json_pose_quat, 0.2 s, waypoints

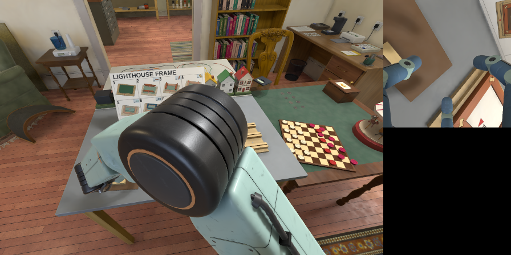R 439 386 82, 59 -5 -81, 34 -89 29, 80, tips 0 -48 147, 41 24 147, -42 24 147. Base. Camera 53 197 659, 69 -11 -72, -17 -99 0
{"arm": {"position": [0.439, 0.386, 0.082], "rotation": [0.092, 0.928, 0.210, 0.295], "gripper": 0.080, "thumb": [0.000, -0.048, 0.147], "index": [0.041, 0.024, 0.147], "middle": [-0.042, 0.024, 0.147]}, "base": [0.000, 0.000, 0.000]}

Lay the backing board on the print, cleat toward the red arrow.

{"arm": {"position": [0.427, 0.427, 0.077], "rotation": [0.102, 0.919, 0.201, 0.324], "index": [0.042, 0.024, 0.147]}}
